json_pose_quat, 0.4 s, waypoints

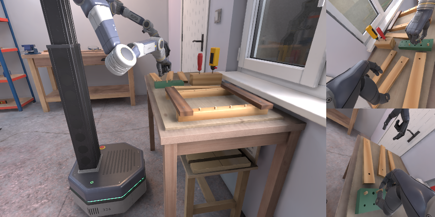R 403 27 832, 3 5 -100, 47 88 6, 0, tips 17 35 106, 19 53 108, 6 44 69, -10 40 61, -21 40 56. L 439 285 937, 0 0 -100, -82 57 0, 60, tips 15 -9 125, 23 -84 126, 6 -84 125, -10 -40 66, -22 -39 59. Base. Camera 252 -1034 1065, 13 91 -39, 99 -15 -2
{"right": {"position": [0.403, 0.027, 0.832], "rotation": [0.008, 0.244, 0.969, 0.030], "gripper": 0.000, "thumb": [0.017, 0.035, 0.106], "index": [0.019, 0.053, 0.108], "middle": [0.006, 0.044, 0.069], "ring": [-0.010, 0.040, 0.061], "little": [-0.021, 0.040, 0.056]}, "left": {"position": [0.439, 0.285, 0.937], "rotation": [0.001, 0.462, -0.887, -0.001], "gripper": 0.060, "thumb": [0.015, -0.009, 0.125], "index": [0.023, -0.084, 0.126], "middle": [0.006, -0.084, 0.125], "ring": [-0.010, -0.040, 0.066], "little": [-0.022, -0.039, 0.059]}, "base": [0.000, 0.000, 0.000]}

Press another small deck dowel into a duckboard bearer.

{"right": {"position": [0.449, -0.014, 0.862], "rotation": [0.010, 0.279, 0.960, 0.029], "thumb": [0.018, 0.041, 0.103], "index": [0.020, 0.045, 0.103], "middle": [0.006, 0.044, 0.064], "ring": [-0.010, 0.041, 0.057], "little": [-0.021, 0.041, 0.052]}, "left": {"position": [0.439, 0.284, 0.937], "rotation": [0.000, 0.462, -0.887, -0.002], "gripper": 0.061, "index": [0.023, -0.085, 0.126], "middle": [0.006, -0.085, 0.125]}}
